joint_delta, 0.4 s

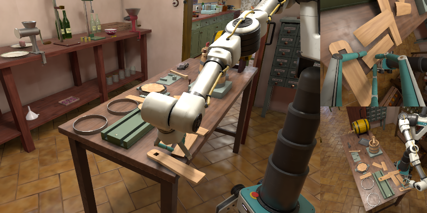R joints 65 -24 -104 16 83 -103 -120, 526 4 25, -38 -45 -81, -91 35 24, 35, tips 0 -31 199, 10 6 194, -23 18 199. Torso joints 456. Base. Camera 767 610 517, -24 -86 -45, -96 27 0

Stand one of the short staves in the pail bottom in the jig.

R517614548732485491605502t500499500i501501500m499501500
